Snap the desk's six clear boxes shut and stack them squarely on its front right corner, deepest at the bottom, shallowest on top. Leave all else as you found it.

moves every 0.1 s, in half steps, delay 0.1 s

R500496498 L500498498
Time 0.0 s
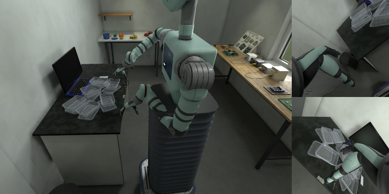C535 R450667546500600500401500488081t513490603i518589604m503590605e529585578 L476677448500600499599500512081t513510603i518411604m503411605e542651392

L500496498
Re498496502 Le502510506
R502496498e498496502 Le501522510
Re496496502 Le503530514
Re494492502 Le503530516
R500496498e494492500 Le501524514
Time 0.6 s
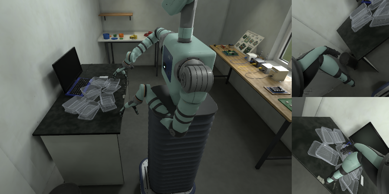C535 R450667546500600500401500488081t513490603i518589604m503590605e529584578 L476677448500600499599500512081t513510603i518411604m503411605e543656394

R500498498e496498502 L502498498
Re498498500
hold
hold
hold
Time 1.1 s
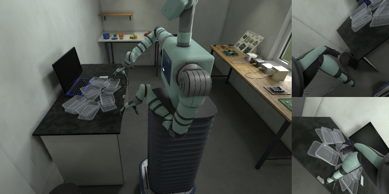C535 R450667546500600500401500488081t513490603i518589604m503590605e528584578 L476677448500600499599500512081t513510603i518411604m503411605e543658395

hold
Le475500482
L500498500e440498458
Le421492449
Le415484451
Le413476456
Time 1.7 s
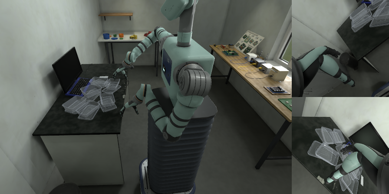C535 R450667546500600500401500488081t513490603i518589604m503590605e528584578 L476677448499600499599501512081t513510603i518411604m503410605e527656385

Le410466460
L500494492e434470470
L497486480e471486476
L492476463e496496472
L486464443e502496460
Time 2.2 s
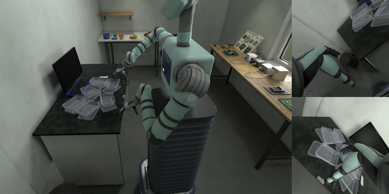C535 R450667546500600500401500488081t513490603i518589604m503590605e528584578 L475676445500600499599500512081t513510603i518411604m503410605e514651376

L483454425e505494450
L479448415e505492444
L478444410e506488442
L476444408e506484442
L476444408e504480440
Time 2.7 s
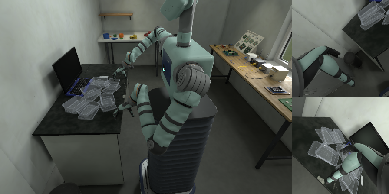C535 R450667546500600500401500488081t513490603i518589604m503590605e528584578 L469662423500600500599500512081t513510603i518411604m503410605e515647359

L478444410e496466432
L478444408e495458428
R502496498 L476444408500500500500e500456430
L476444408
L478442410
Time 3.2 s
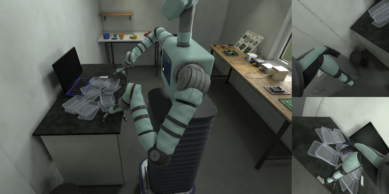C535 R450667546500600500401500488081t513490603i518589604m503590605e528584578 L462647398500600500599500511081t513510603i518411604m503410605e516636340

L478444410
L478444408
L478442408e521458455
L478442408e520464463
L479448417e516468469
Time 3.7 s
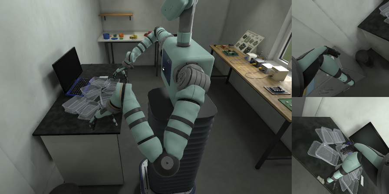C535 R450667546500600500401500488081t513490603i518589604m503590605e528584578 L455631373500600501599500511081t513510603i518411604m503410605e521623325

L483454425e511472477
L486462441e507480484
L490474461
L497486480
hold
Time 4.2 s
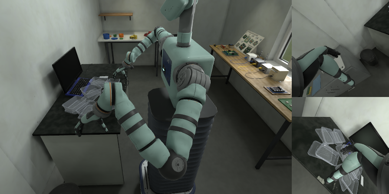C535 R450667546500600500401500488081t513490603i518589604m503590605e528584578 L450621357500600501599500511081t513510603i518411604m503410605e522618321

hold
hold
hold
hold
L504496498
hold
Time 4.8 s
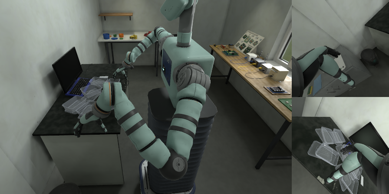C535 R450667546500600500401500488081t513490603i518589604m503590605e528584578 L451621357500600500599500512081t513510603i518411604m503410605e523618321

hold
hold
R502502500 L502502500e507484486
R502514498e500516500 L502514500e516458465
R502528498e498530500 L502530498e521452457
R502542500e496540500 L502542498e518462463
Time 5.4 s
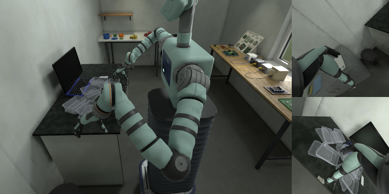C535 R450670546500600500401500488081t513490603i518589604m503590605e528588578 L451624357500600500599500512081t513510603i518411604m503410605e526611315

R500550500e496548500 L500550498e516474471
R500548500e496548500 L500548498e511486481
R500542500e496542500 L502542500e507496486
R502540498e496540500 L502540500e505500490
R502534498e496534500 L502534500e502500492
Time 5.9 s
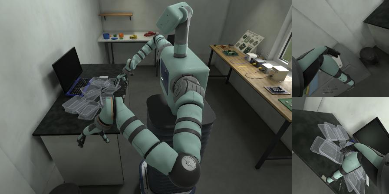C535 R450684546500600500401500488081t513490603i518589604m503590605e527601578 L450638357500600500599500512081t513510603i518411604m503410605e528609310

R502532500e498532500 L504532498e502500494
R502532500e498534500 L504532498e502498494
R502524500e500526498 L502524500e500494496
R502510500e502514500 L502508500e502486496
Re504508500 Le502482500
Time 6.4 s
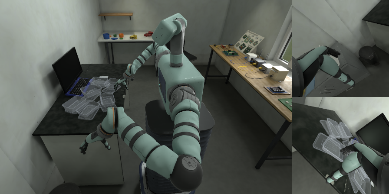C535 R450693546500600500401500488081t513490603i518589604m503590605e527608578 L450647357500600500599500512081t513510603i518411604m503410605e529607309

hold
L506500500
hold
hold
Re510518501
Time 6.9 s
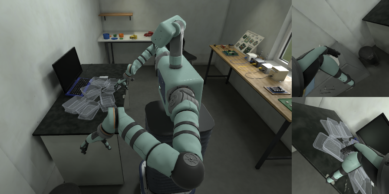C535 R450693546500600500401500488081t513490603i518589604m503590605e527608578 L451647357500600500599500512081t513510603i518411604m503410605e529606309

Re530544502
Re542564499
Re547578493
Re543588485
Re540592476
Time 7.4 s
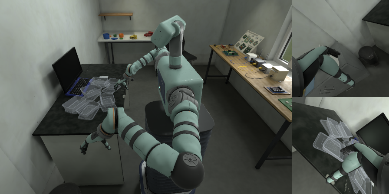C535 R450693546500600500401500488081t513490603i518589604m503590605e538626576 L451647357500600500599500512081t513510603i518411604m503410605e529606309

Re532586472
Re517552481
hold
R502498498
hold
